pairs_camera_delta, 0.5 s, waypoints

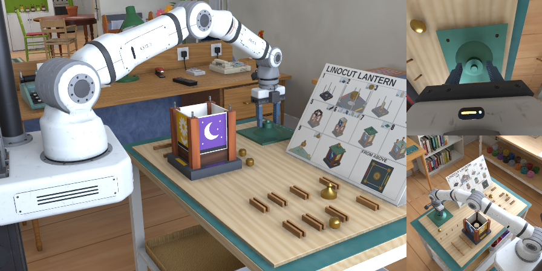R 223 -48 1605, 3 94 33, 88 -19 45, 57. Base. Camera 1368, -3 -94 -33

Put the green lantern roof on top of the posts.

position x=+0 y=+5 z=+2 rotation rx=-0.1 ry=-0.2 rz=-0.3 grip=-29
